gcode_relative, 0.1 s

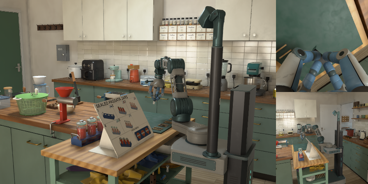R 542 -383 169, 18 -7 -98, 20 -97 11, 17, tips 0 -17 157, 14 0 157, 0 18 157, -14 0 157. Base. Camera -437 1493 578, 51 -84 -17, -86 -52 1

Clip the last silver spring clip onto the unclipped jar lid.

G91 G1 X8.9 Y23.1 Z13.4 A0.1 B-1.2 C-0.7 S1.6
